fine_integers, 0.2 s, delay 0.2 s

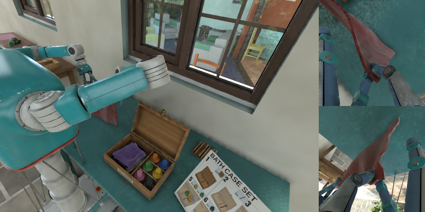R 399 -69 272, 0 51 -86, -100 1 0, 0, tips 0 -2 124, 76 0 122, 0 10 125, -75 0 122. L 403 142 262, 0 -42 -91, -100 -1 0, 0, tips 0 5 125, 85 0 118, 0 -4 127, -81 0 120. Base. Camera -80 -699 811, 67 42 -61, 59 -80 10
39931,-6860,27184,-19094,19259,5296,0,0,-202,12394,7564,0,12215,0,956,12514,-7534,0,12223,40346,14239,26154,19907,-19759,4345,0,0,485,12453,8468,0,11776,0,-351,12680,-8123,0,11987,0,0,0

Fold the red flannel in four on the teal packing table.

40196,-7195,24872,-20173,20361,3689,0,0,2285,10452,7555,0,12221,0,-2633,9558,-7526,0,12229,39902,14330,23815,20552,-20415,3397,0,0,-2140,10559,8488,0,11786,0,3650,9557,-8552,0,11695,-2,-1,4
